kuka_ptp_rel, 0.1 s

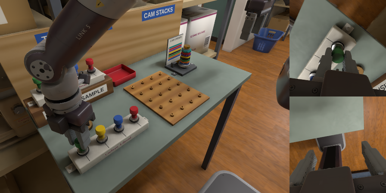R joints -6 10 14 131 0 26 6, 331 -159 212, 0 0 -100, 0 -100 0, 94. L joints 47 53 26 53 0 48 69, 411 562 82, -1 -1 -100, 90 43 -1, 25. Torso joints 832. Base. Camera 87 637 454, 58 -53 -62, -67 -74 1

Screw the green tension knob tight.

L: PTP_REL {A1 -0.07, A2 0.16, A3 -0.12, A4 -0.10, A5 -0.10, A6 0.18, A7 -5.26}
L: GRIP(14.9)
